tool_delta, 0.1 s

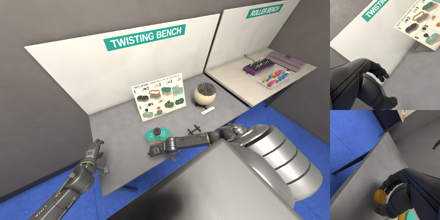R -66 756 227, -10 95 30, -95 0 -33, 26, tips 13 18 104, 20 58 106, 6 57 105, -8 35 48, -18 33 44. L -344 599 203, -17 90 40, 16 43 -89, 41, tips 12 -12 104, 20 -66 106, 5 -67 105, -8 -34 55, -18 -33 50. Base. Head -31 52. Camera 790, 0 79 61, 100 0 0

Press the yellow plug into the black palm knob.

R475494461500500500485t501514497i499492498m500494498r500501499l500501499 L500500500500500500501i500500500m499500500r500500500l500500499 B500500500 E500500
